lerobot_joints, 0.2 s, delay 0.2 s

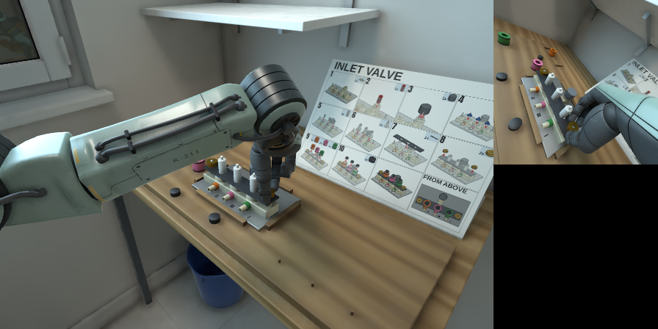R joints 76 8 95 32 -81 -56, 315 -441 91, 2 -1 -100, 95 -31 2, 18, tips 20 37 148, 31 74 150, 8 74 150, -13 48 79. Torso joints 784. Base. Camera -176 -351 448, 85 -8 -52, -11 -99 -2
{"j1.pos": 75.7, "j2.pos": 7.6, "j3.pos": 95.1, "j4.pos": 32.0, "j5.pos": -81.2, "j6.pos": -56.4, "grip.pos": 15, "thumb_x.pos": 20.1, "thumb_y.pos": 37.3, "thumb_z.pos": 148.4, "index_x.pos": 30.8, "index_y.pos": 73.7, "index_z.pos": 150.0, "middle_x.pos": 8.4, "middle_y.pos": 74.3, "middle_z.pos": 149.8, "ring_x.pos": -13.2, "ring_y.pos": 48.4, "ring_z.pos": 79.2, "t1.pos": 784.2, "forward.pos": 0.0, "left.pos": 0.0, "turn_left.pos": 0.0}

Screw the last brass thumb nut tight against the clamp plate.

{"j1.pos": 72.2, "j2.pos": 2.8, "j3.pos": 101.1, "j4.pos": 21.9, "j5.pos": -72.5, "j6.pos": -35.8, "grip.pos": 2, "thumb_x.pos": 20.2, "thumb_y.pos": 46.1, "thumb_z.pos": 146.4, "index_x.pos": 30.2, "index_y.pos": 69.8, "index_z.pos": 148.4, "middle_x.pos": 7.8, "middle_y.pos": 70.9, "middle_z.pos": 148.4, "ring_x.pos": -13.2, "ring_y.pos": 48.4, "ring_z.pos": 73.9, "t1.pos": 784.2, "forward.pos": -0.1, "left.pos": 0.0, "turn_left.pos": 0.0}
